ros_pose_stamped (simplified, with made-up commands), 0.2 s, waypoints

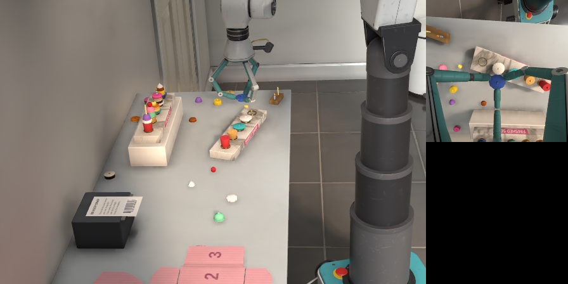R 298 -321 71, 0 0 -100, 67 74 0, 30, tips 0 -21 167, 19 11 167, -19 11 167. Base. Camera 589 1445 964, -10 -87 -49, -99 15 -8
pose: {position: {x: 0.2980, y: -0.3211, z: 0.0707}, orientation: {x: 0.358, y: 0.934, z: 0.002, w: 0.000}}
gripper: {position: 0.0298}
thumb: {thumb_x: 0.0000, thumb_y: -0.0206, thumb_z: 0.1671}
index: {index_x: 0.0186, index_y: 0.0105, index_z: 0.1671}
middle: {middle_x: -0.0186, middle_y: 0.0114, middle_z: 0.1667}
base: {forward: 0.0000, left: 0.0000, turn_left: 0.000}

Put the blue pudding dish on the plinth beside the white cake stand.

pose: {position: {x: 0.2647, y: -0.3568, z: 0.0631}, orientation: {x: 0.354, y: 0.935, z: -0.002, w: 0.000}}
gripper: {position: 0.0154}
thumb: {thumb_x: 0.0000, thumb_y: -0.0186, thumb_z: 0.1661}
index: {index_x: 0.0164, index_y: 0.0091, index_z: 0.1657}
middle: {middle_x: -0.0150, middle_y: 0.0092, middle_z: 0.1650}
